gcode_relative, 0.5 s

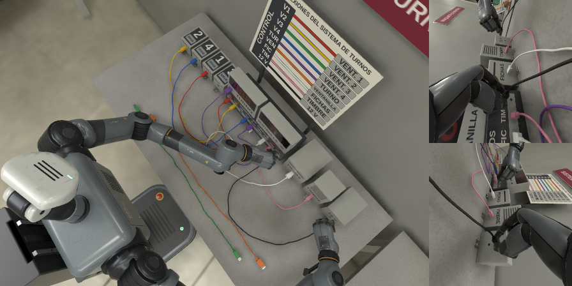R 640 -481 898, 70 -2 -71, 26 94 24, 1, tips 16 33 123, 24 56 125, 6 45 63, -14 43 56. L 648 -153 893, 70 3 -71, -28 93 -23, 0, tips 16 -35 123, 24 -58 125, 6 -45 63, -14 -43 56. Base. Camera 289 -247 1982, 18 24 -95, 80 -60 0

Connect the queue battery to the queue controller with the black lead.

T1 G91 G1 X3.8 Y0.5 Z-24.2 A0.0 B0.0 C0.0 S0.0
T1 M100 (thumb) -1.9 0.4 0.4
T2 G91 G1 X0.8 Y0.6 Z-20.7 A0.0 B0.0 C-4.5 S0.0
